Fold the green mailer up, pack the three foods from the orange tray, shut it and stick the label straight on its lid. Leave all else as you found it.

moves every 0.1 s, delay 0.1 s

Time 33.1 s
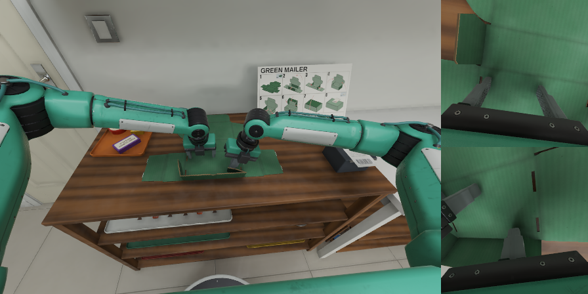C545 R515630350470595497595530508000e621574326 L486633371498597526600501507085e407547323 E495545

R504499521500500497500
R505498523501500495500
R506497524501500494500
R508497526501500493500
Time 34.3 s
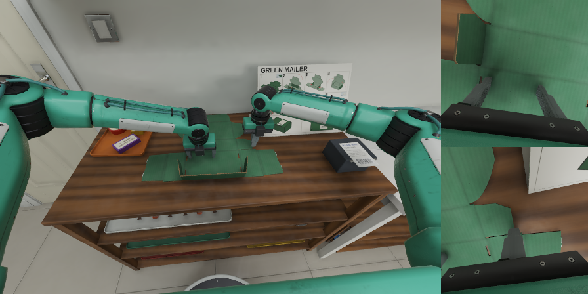C545 R543633385499600500600501508000e617567329 L486633371498597526600501507085e407547322 E495545

R500506500501500499500
R499506499
hold
hold
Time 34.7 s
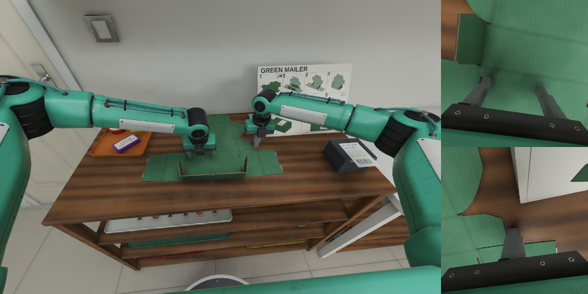C545 R543635386500600500600500508000e617568329 L486633371498596526600501507085e407547323 E495545

R493502498
R488501497
R489501497
R494501498
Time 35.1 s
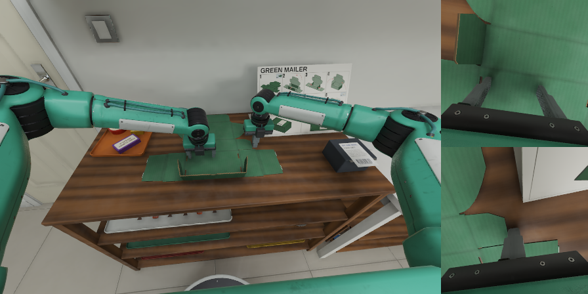C545 R541635386501600500600499508000e615568330 L486633371498596526600501507085e407547323 E495545

R494497498
R494493498500500502500
R494489498499500508500
R493488498499500514500
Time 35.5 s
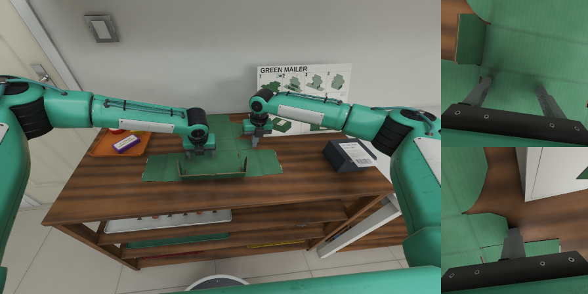C545 R541634385501600500600499508000e615568329 L485633371498597526600501507085e406547322 E495545

R492488497499500518500
R490487497498499520500
R486486497498499521500
R482487497498499519500e510508492
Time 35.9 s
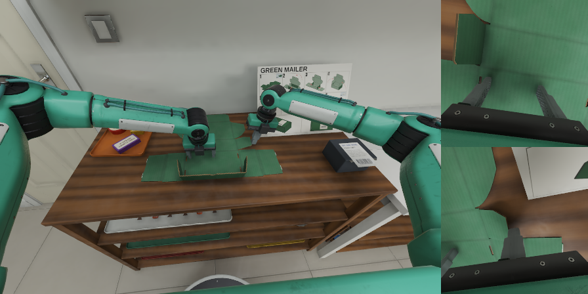C545 R539628385475597498596526508000e624572324 L485633371498597526600501507084e406547322 E495545

R478490497499500515500
R477492498499500510500
R476493498500500503500
R475496498500500498500
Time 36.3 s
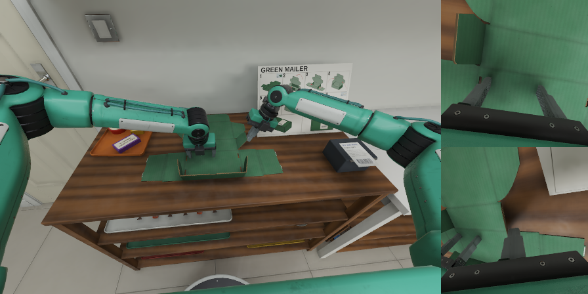C545 R531624384457590496590543507000e623573324 L486632371498597526600501507084e407547323 E495545

R473499497500500496500
R474504497501500495500
R476509498501500495500
R478513498500500495500
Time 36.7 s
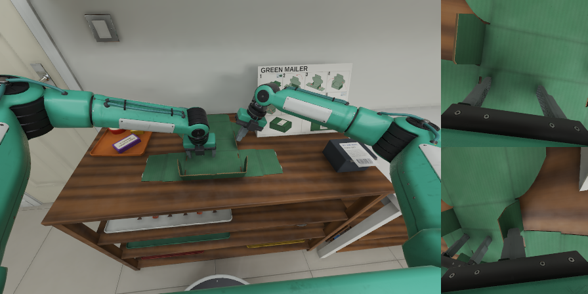C545 R520625383463593497592537508000e614572330 L486632371498597526600501507084e407547323 E495545

R483517499500500495500
R487519499501500494500
R493513499
R498503499500500498500e494497503
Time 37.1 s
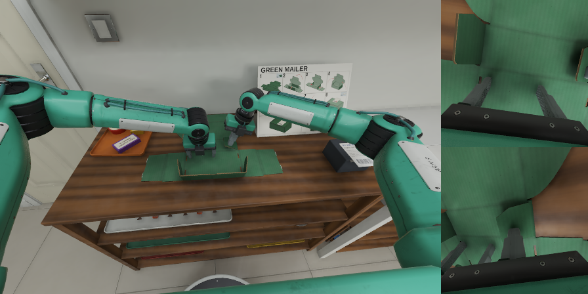C545 R513632383470596498595530508000e608574333 L486632371498597526600501507084e407547323 E495545

R505489500500500498500
R510477500500500496500
R516474501500500495500
R519476503500500493510
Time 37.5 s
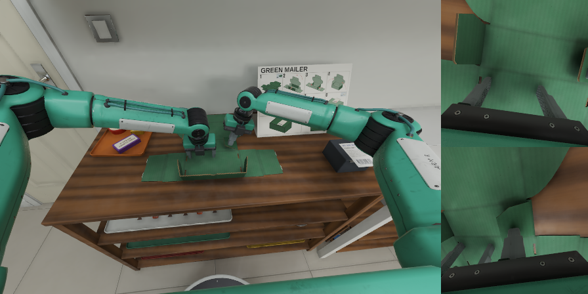C545 R516626383475597498596525508000e609569333 L486633371498597526600501507084e407547323 E495545

R517477510495499491509
R511478517490498490523
R505486518487499489500
R503494515487499489527
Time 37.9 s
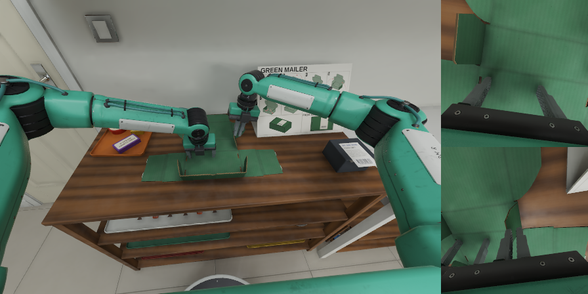C545 R522618387486599491599515508009e604564335 L486633371498597526600501507084e407547323 E495545

R500505510487499490500
R499514506488499491497
R499522499490499494500e470507506
R499524494494500497497e484511503
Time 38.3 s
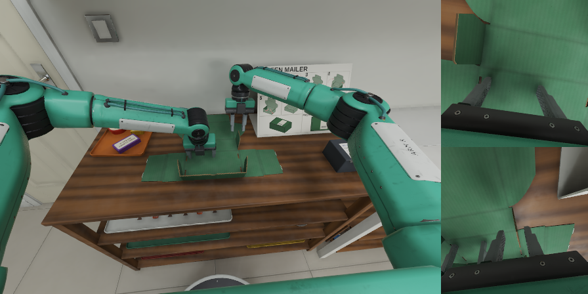C545 R522621392502595470600501508033e585564340 L486633370498597526600500507084e407547322 E495545

R500516495498500499500e495510500
R500506498499500500497
hold
R500499499500500500497
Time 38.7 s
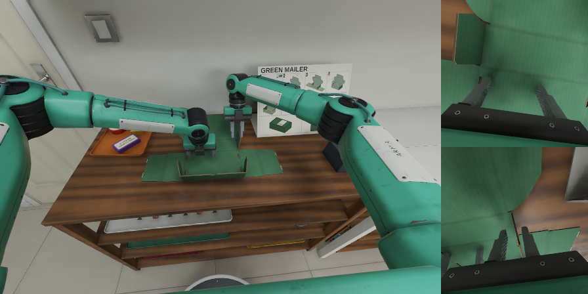C545 R522626391503594466600500508027e583566340 L486633370498597526600500507084e407547322 E495545

hold
R500500500501500500497
R500500500
R500500500500500500497
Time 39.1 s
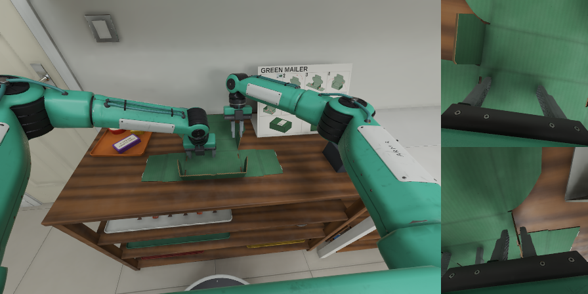C545 R522626391503594466600500508021e584566340 L486633370498597526600500507084e407547322 E495545

hold
R500499499500500500497
hold
R500499499500500500497
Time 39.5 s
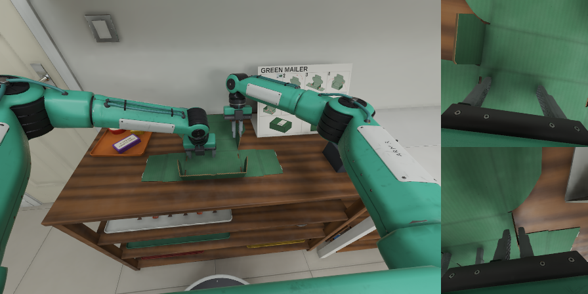C545 R522626390503594466600500508015e584566340 L486633370498597526600500507084e407547322 E495545

hold
R500500500500500500497
hold
R500500499500500500497
